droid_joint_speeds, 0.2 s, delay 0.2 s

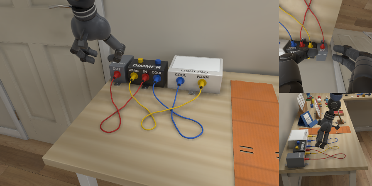R joints 110 10 -112 107 -59 -10 79, 755 161 905, 37 18 -91, -31 95 6, 40, tips 0 -32 159, 15 30 160, -15 31 160. Torso joints 613. Camera 269 -295 1191, 70 46 -55, 51 -86 -7

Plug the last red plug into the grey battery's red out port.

[0.03, 0.05, 0.02, 0.20, 0.01, -0.27, 0.14, 0.74, 0.000, 0.000, 0.000, 0.000, 0.000, 0.000, 0.000, 0.000, 0.000, 0.000]
